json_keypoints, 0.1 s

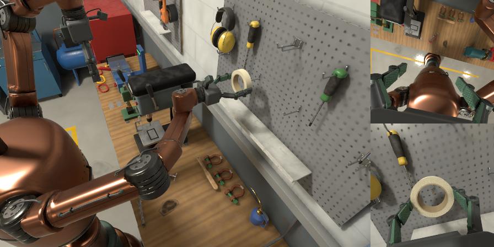R 882 -51 1660, 100 0 -1, 0 -100 0, 108. L 341 98 1782, 0 0 -100, 0 -100 0, 138. Camera 347 -674 2211, 29 65 -71, 91 -42 -1
{"right": {"points": [761.6, -50.1, 1660.5, 881.8, 13.4, 1659.9, 881.3, -114.6, 1659.8]}, "left": {"points": [340.5, 98.1, 1902.5, 340.6, 19.1, 1782.5, 340.4, 177.1, 1782.5]}}

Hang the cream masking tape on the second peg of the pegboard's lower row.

{"right": {"points": [792.6, -52.6, 1647.2, 913.1, 3.9, 1647.3, 912.1, -111.1, 1647.6]}, "left": {"points": [340.3, 98.1, 1902.4, 340.4, 19.1, 1782.5, 340.3, 177.1, 1782.4]}}
